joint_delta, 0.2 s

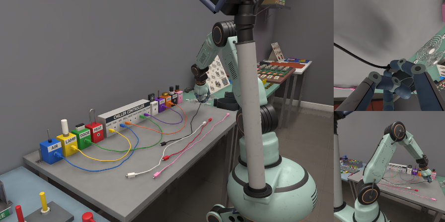R joints 37 17 104 -20 30 55, 391 -391 892, 12 -44 -89, 23 -86 45, 20, tips 0 28 102, 12 3 144, -12 3 144. Torso joints 149. Base. Camera -253 933 1354, 53 -77 -34, -82 -57 1

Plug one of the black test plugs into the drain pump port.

R505497504564460356485t500500500i487498494m511500495 B500500500
